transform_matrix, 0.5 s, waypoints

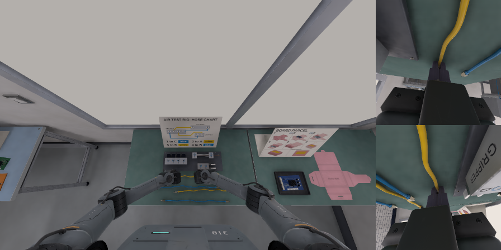R 196 -199 18, 2 -60 -80, 100 3 0, 5. L 191 202 18, 0 59 -81, -100 -1 0, 5. Base. Head 0 69. Camera 216 0 1046, 36 0 -93, 0 -100 0
right matrix: -0.021 1.000 0.016 0.196 0.802 0.027 -0.596 -0.199 -0.597 0.000 -0.802 0.018; gripper: 0.005
left matrix: 0.006 -1.000 -0.005 0.191 -0.807 -0.008 0.591 0.202 -0.591 0.000 -0.807 0.018; gripper: 0.005
base: 0.000 0.000 0.000
head: 0.000 1.200

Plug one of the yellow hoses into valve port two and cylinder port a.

right matrix: 0.088 0.996 0.034 0.200 0.854 -0.058 -0.518 -0.196 -0.513 0.075 -0.855 0.048; gripper: 0.000
left matrix: 0.122 -0.992 0.019 0.194 -0.850 -0.095 0.517 0.201 -0.512 -0.079 -0.856 0.043; gripper: 0.000
head: 0.002 1.200
